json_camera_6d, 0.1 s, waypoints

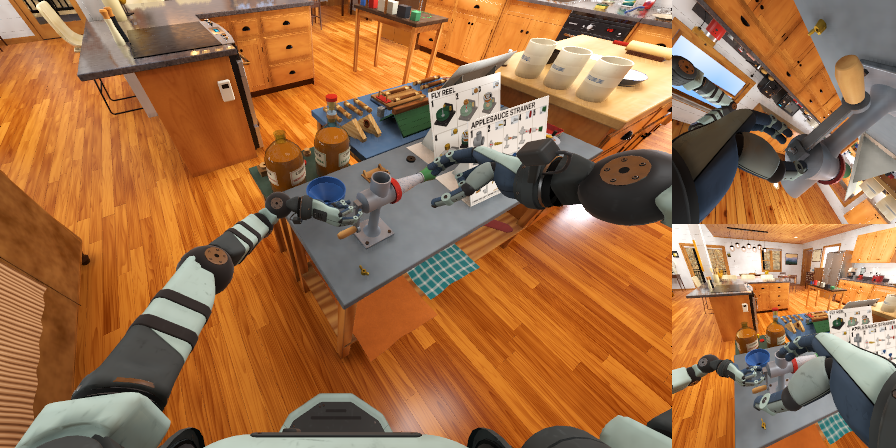R 161 -64 397, -72 30 62, 20 -78 60, 64, tips 13 1 104, 20 77 105, 5 78 105, -8 33 55. L 46 -44 699, 81 -37 46, -58 -63 52, 36, tips 13 -15 105, 20 -63 106, 5 -64 106, -8 -34 55. Base. Head 0 50. Camera 677, 0 -64 -77
{"right": {"position": [0.161, -0.064, 0.397], "rotation": [-0.664, -0.552, -0.504, 0.195, -0.779, 0.596], "gripper": 0.064, "thumb": [0.013, 0.001, 0.104], "index": [0.020, 0.077, 0.105], "middle": [0.005, 0.078, 0.105], "ring": [-0.008, 0.033, 0.055]}, "left": {"position": [0.046, -0.044, 0.699], "rotation": [-0.100, 0.687, 0.720, -0.580, -0.628, 0.519], "gripper": 0.036, "thumb": [0.013, -0.015, 0.105], "index": [0.020, -0.063, 0.106], "middle": [0.005, -0.064, 0.106], "ring": [-0.008, -0.034, 0.055]}, "base": [0.000, 0.000, 0.000], "head": [0.000, 0.872]}

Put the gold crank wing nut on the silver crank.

{"right": {"position": [0.160, -0.064, 0.397], "rotation": [-0.664, -0.552, -0.504, 0.195, -0.779, 0.596], "gripper": 0.064, "thumb": [0.013, 0.001, 0.104], "index": [0.020, 0.078, 0.105], "middle": [0.006, 0.077, 0.105], "ring": [-0.008, 0.034, 0.055]}, "left": {"position": [0.037, -0.038, 0.694], "rotation": [-0.109, 0.690, 0.715, -0.583, -0.627, 0.517], "gripper": 0.036, "thumb": [0.013, -0.014, 0.105], "index": [0.020, -0.063, 0.106], "middle": [0.005, -0.063, 0.106], "ring": [-0.008, -0.034, 0.055]}, "base": [0.000, 0.000, 0.000], "head": [0.001, 0.872]}
